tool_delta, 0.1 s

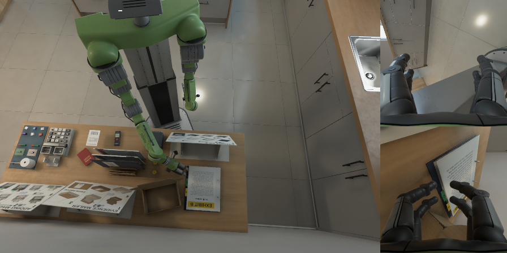R -43 1368 212, 65 69 -31, 65 -72 -24, 25, tips 19 -20 146, 18 20 146, -18 20 146, -18 -20 147. L -29 1500 902, -16 57 81, 17 82 -55, 126, tips 19 74 147, 18 -74 146, -18 -74 147, -18 74 147. Base. Camera 2199, 0 93 36, 100 0 0

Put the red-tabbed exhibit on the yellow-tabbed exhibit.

R498517465t500499501i500500500m500500500r500500500 L500500500500500500500t500500500i500500500m500500500r500500500 B500500500
